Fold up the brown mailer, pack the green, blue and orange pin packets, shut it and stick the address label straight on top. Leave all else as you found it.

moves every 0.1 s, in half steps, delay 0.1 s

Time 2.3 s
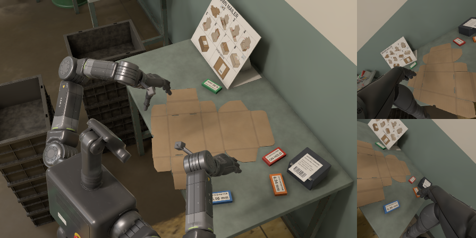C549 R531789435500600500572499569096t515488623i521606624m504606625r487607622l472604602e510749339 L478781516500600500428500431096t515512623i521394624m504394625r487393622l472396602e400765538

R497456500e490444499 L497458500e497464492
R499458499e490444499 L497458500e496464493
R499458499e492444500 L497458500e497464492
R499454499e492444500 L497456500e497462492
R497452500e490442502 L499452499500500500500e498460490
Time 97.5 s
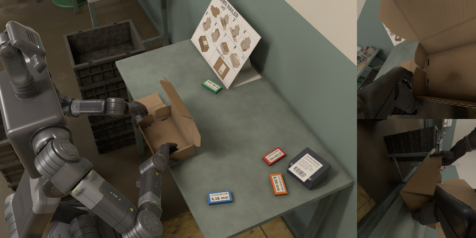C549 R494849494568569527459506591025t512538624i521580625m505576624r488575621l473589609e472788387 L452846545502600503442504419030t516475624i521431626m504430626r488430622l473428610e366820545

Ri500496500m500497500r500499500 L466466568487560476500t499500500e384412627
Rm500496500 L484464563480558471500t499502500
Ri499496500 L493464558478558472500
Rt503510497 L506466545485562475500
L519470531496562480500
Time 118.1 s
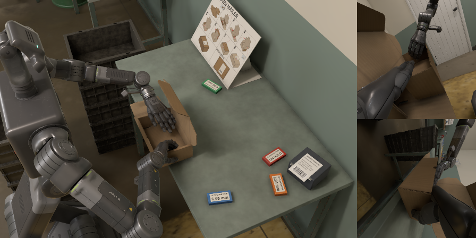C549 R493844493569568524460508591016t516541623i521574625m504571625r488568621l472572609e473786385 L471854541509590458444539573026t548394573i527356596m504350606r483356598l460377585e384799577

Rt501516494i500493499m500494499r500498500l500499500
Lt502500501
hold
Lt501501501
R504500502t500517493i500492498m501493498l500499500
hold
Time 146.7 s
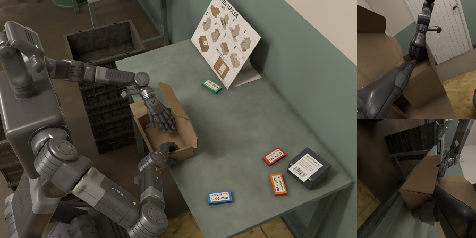C549 R493848493567572520463508593007t515542625i521565624m504563624r488564621l473566609e477783389 L472854540511591460445539574027t555395574i527356596m504350606r483356598l460377585e383799577

R497508505
R493520506508494493500t500516493 Lt501501500
R489532504510492487500
R489534499t501519493 Lt501501501
Lt502501501
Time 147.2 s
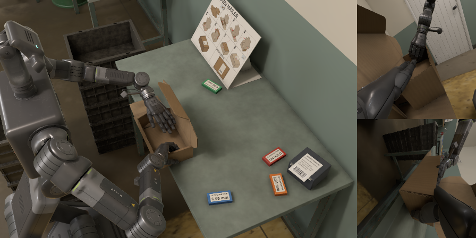C549 R493848494568569523463506593010t515539625i521565624m504561624r488564621l473566609e475785389 L471854540511591459445539574028t555396574i527356596m504350606r483356598l460377585e383799577

R496532498 Lt500500501
Lt499499500
Lt499499500
R504502502500500500500
hold
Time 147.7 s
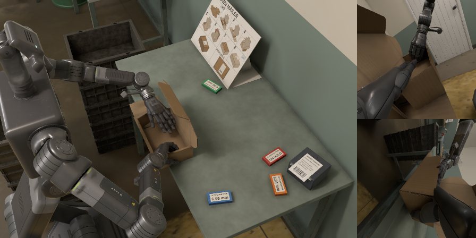C549 R493849494568570522462507592010t514539626i521565624m504561624r488564621l473566609e476784389 L471854540511591460445539574028t556396575i527356596m504350606r483356598l460377585e383799577

Lt501500500
Rt502516494
hold
Lt498499500
Rt500517494 Lt497499500
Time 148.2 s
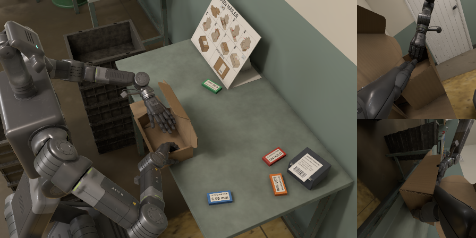C549 R493848493567571520464508593007t515542625i521565624m504562624r488564621l473566609e476783389 L472854540511591460445539574028t557397575i527356596m504350606r483356598l460377585e383799577

R494516504505494494500 Lt497499500
R490530502510492489500 Lt499500500
R488534501510492489500t501518493 Lt501500500
R492534498t502520492
hold
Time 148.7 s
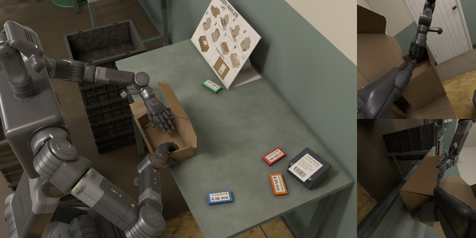C549 R493849494568570523462506592010t514538626i521565624m504561624r488564621l473566609e475785389 L471854540511591460445539574028t554396575i527356596m504350606r483356598l460377585e383799577

R496532498505494489500
hold
hold
R504502502500500500500
hold
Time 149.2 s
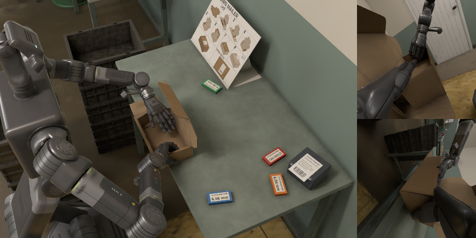C549 R493849494568570522462507592010t514538626i521565624m504561624r488564621l473566609e476784389 L471854540511591460445539574028t555396575i527356596m504350606r483356598l460377585e383799577

hold
Rt501516494
hold
R497506507 Lt501500500
R494518504508494493500
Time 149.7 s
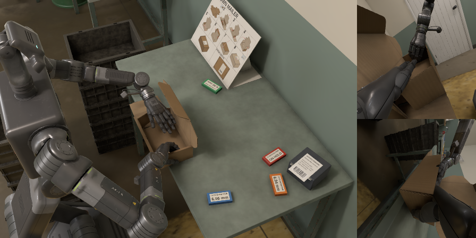C549 R493848493567571520463508593007t515542625i521565624m504562624r488564621l473566609e477783389 L472854540511591460445539574028t555396575i527356596m504350606r483356598l460377585e383799577

R490530502510492487500
R491534500t501519493 Lt497499500
R494534499504494491500
R496532498
Lt502501500
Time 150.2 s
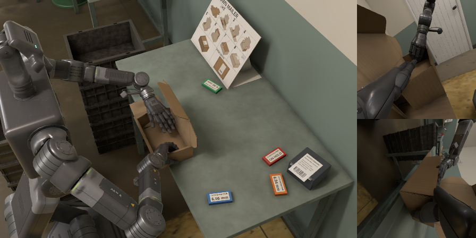C549 R492849494567570522462507592010t514538626i521565624m504561624r488564621l473566609e475785389 L471854540511591460445539574027t554396575i527356596m504350606r483356598l460377585e383799577

Lt502501500
hold
R504502502500500500500
hold
Lt500499500
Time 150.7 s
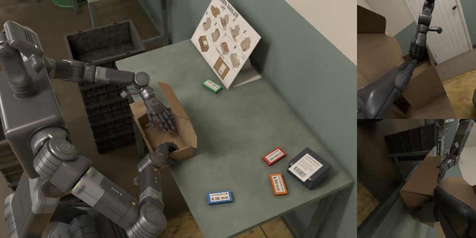C549 R492849493566573519463509593008t513541625i521565624m504561624r488564621l473566609e477783390 L471854540511591460445539574028t555396574i527356596m504350606r483356598l460377585e383799577

Rt502516494
hold
Lt501500500
R497508505504496495500t500516493 L492530498
R494522504509494491500
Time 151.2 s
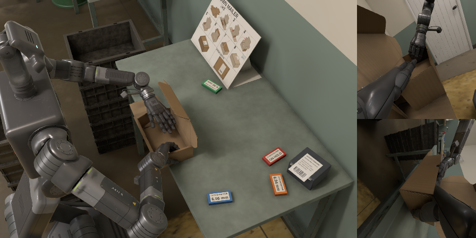C549 R493848493567571520463508593007t515542625i521565624m504562624r488564621l473566609e476783389 L472854540511591460445539574028t556396574i527356596m504350606r483356598l460377585e383799577

R490532502510492487500 Lt497499500
R492534498t501519493
R495534497504494491500
Lt501500500m500501500
Lm500497496
